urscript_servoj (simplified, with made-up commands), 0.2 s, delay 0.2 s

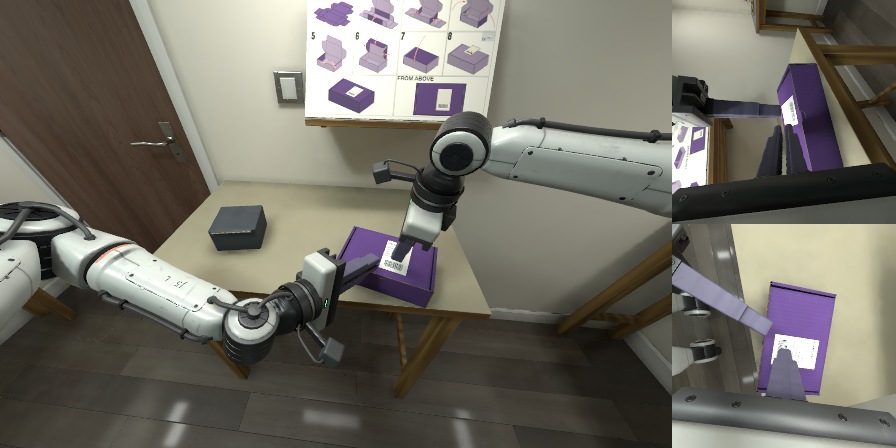R joints 100 29 -93 99 92 -81 -6, 492 -69 101, 17 11 -98, 96 -24 14, 0. L joints 81 40 -112 135 -14 -60 11, 461 -12 100, 76 -58 -29, -28 12 -95, 7. Torso joints 340. Base. Camera 154 13 459, 75 12 -65, 15 -99 0
right: servoj([1.7430, 0.4994, -1.6290, 1.7252, 1.6026, -1.4140, -0.1081])
right: rq_move(255)
left: servoj([1.4155, 0.6935, -1.9611, 2.3551, -0.2408, -1.0456, 0.1961])
left: rq_move(242)
set_torso([0.340])
set_base([0.000, 0.000, 0.0000])

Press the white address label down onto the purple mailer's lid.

right: servoj([1.8251, 0.8271, -1.5699, 1.9857, 1.6704, -1.4349, -0.0234])
right: rq_move(185)
left: servoj([1.4166, 0.7657, -1.9694, 2.4090, -0.4191, -1.0551, 0.2019])
left: rq_move(162)
set_base([0.000, 0.000, 0.0002])
